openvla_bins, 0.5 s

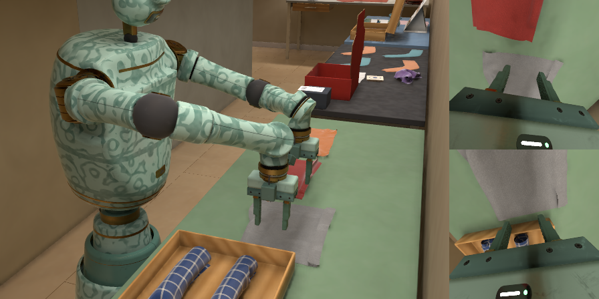R 112 174 1219, 0 93 37, 94 12 -32, 56. L 203 80 1443, 1 93 37, 93 13 -34, 56. Base. Camera 1512, 0 -93 -38

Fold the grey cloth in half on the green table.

139 161 133 128 128 128 130 139 159 136 128 128 128 130 128 128 128
